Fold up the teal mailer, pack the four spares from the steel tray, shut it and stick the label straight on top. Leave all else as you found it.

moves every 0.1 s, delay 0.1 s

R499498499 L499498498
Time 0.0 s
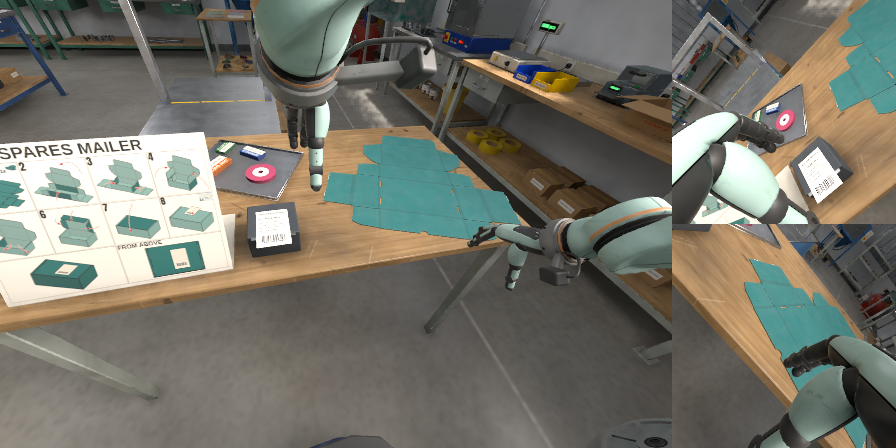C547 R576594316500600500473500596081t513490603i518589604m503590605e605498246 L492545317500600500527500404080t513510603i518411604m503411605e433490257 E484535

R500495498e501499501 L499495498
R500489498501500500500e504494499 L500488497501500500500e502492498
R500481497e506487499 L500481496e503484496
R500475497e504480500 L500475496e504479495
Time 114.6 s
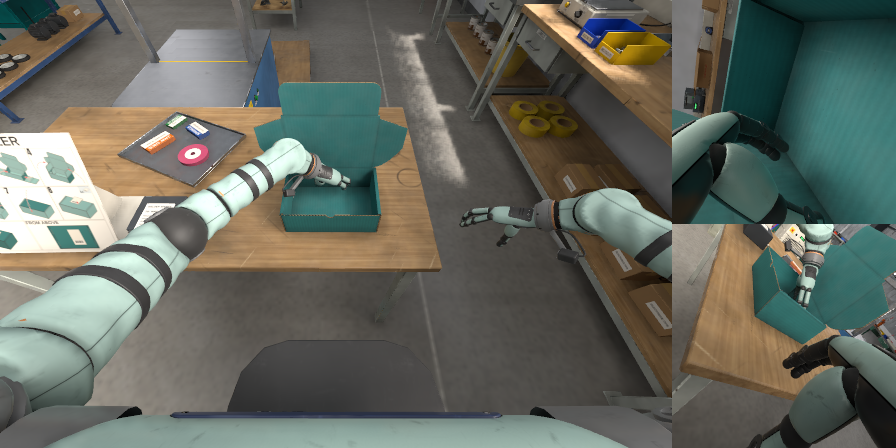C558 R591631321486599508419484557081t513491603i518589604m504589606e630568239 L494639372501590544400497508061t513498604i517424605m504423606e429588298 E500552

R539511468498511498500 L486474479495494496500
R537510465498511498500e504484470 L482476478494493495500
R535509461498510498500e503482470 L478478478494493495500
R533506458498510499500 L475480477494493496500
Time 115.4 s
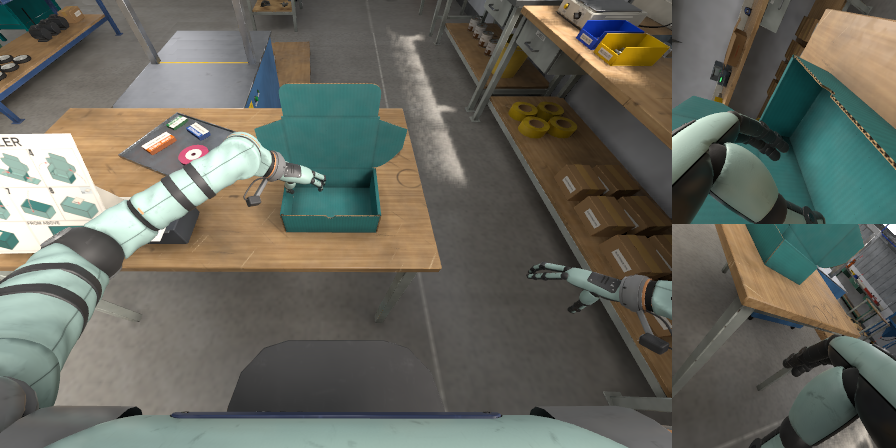C557 R621638286493600506442491581081t513490603i518588605m504590606e630557206 L476622353505595531401510487061t512498604i517424605m504423606e399586287 E500552

R518495451498510499500e481505448 L470488479494493496500
R516492449498510499500e475508447 L470489479494493496500
R514489449498511499500e470509447 L469490479494493495500
R510485449498511499500e465507450 L469489479494493495500
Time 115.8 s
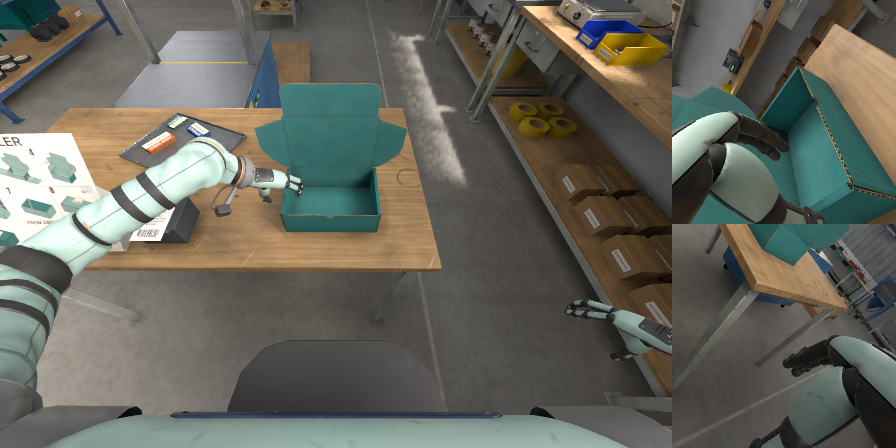C557 R629635265495600505456493590081t513490603i518588605m504590606e619560183 L463618344509597524404515475061t512498604i517424605m504423606e386583277 E500552

R507482450498511499500e461506454 L469491479494493496500e475492474
R504476453498511499500e459504459 L468490480495493496500e488496486
R501471456498511499500e456508464 L468492480495493495500e476487471
R498464461498511499500e454513470 L467492480495493495500e476478469
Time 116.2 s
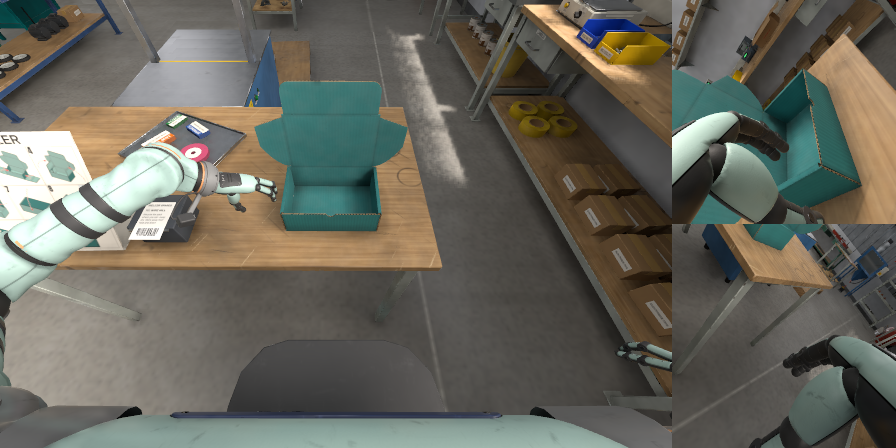C558 R632624243498600503472496596081t513490603i518588605m504590606e600561164 L450613334513598517409519464061t512498604i517424605m504423606e375577265 E500552

R495460466498511499500e457516477 L467492480494493495500
R493456474498511500500e466513485 L468494480494493495500
R492456483498510500500e475508490 L471494482495493496500
R494473492498506500500e489505497 L483496490
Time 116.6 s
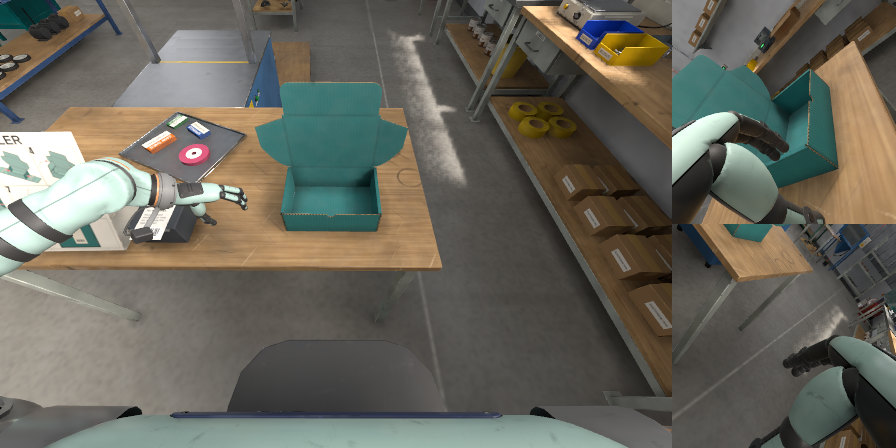C557 R629605232501600501488499599081t513490603i518588605m504590606e585566157 L436611326518598511415522452061t512498604i517424605m504423606e367569252 E500552

R498491499 L495498498
hold
hold
hold
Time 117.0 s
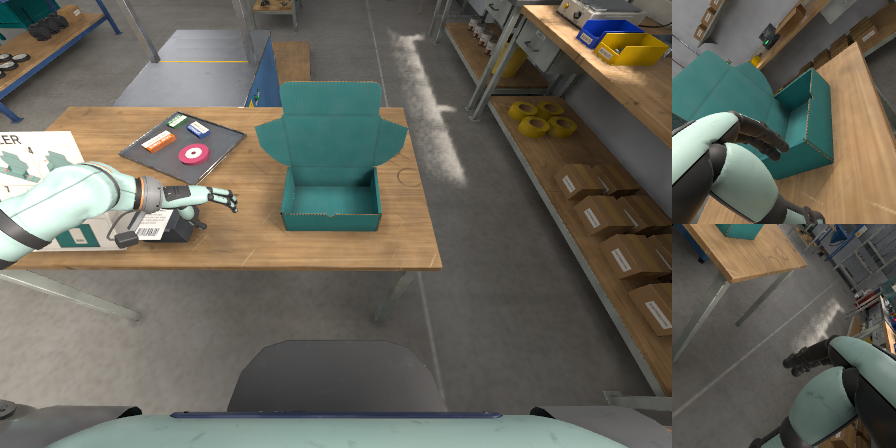C557 R629603231500600500489500599081t513490603i518588605m504590606e584566157 L435611325518598511415521452061t512498604i517424605m504423606e366568250 E500552

hold
hold
R500499501 L500500501
hold
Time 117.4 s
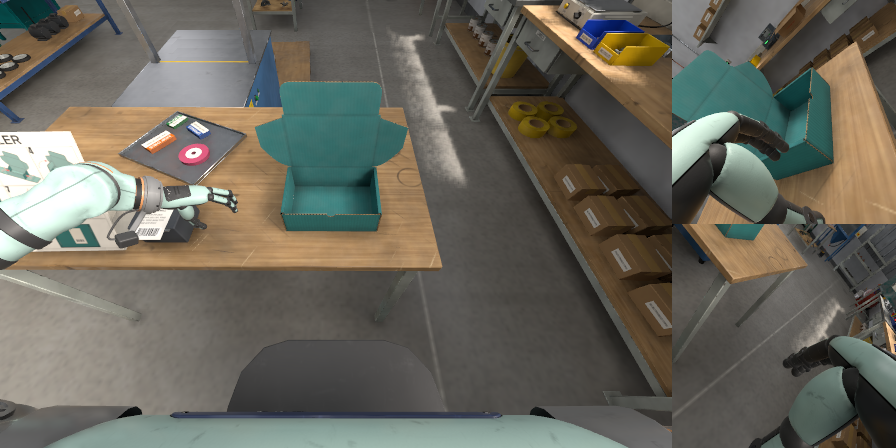C557 R629603231500600500489500599081t513490603i518588605m504590606e584566157 L435611325518598511415521452061t512498604i517424605m504423606e367568251 E500552

hold
hold
hold
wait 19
B501502502
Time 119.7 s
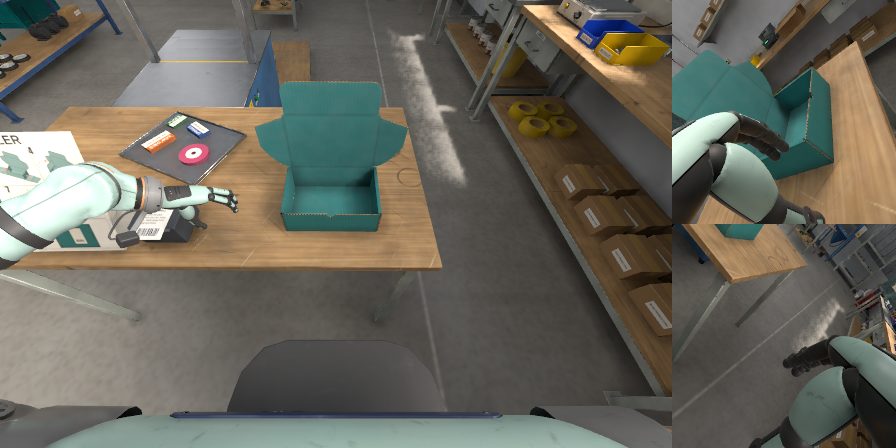C557 R629603231500600500489500599081t513490603i518588605m504590606e584566157 L435611325518598511415521452061t512498604i517424605m504423606e367568251 E500552

B504509508
B508519517
B512530526
B515540534
